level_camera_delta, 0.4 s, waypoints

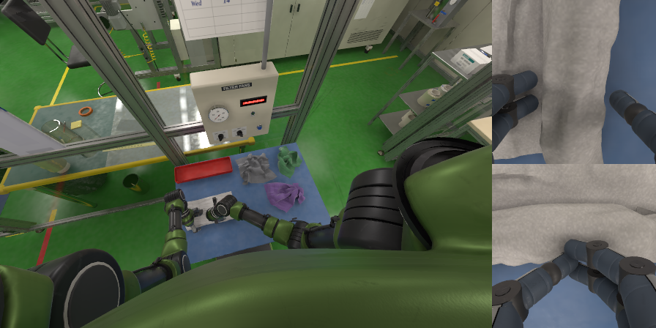R -151 967 171, 0 100 0, 97 0 24, 0, tips 0 -5 144, 12 1 145, -12 1 146. L -268 997 160, 23 97 -1, 23 -7 -97, 62, tips 0 40 145, 12 -39 146, -12 -39 147. Base. Camera 1823, 0 88 47, 100 0 0

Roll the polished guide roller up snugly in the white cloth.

R497502515500500499500t500507497i500495498m500494496 L498499508504500502501t500500500i500499500m500499500 B500500500
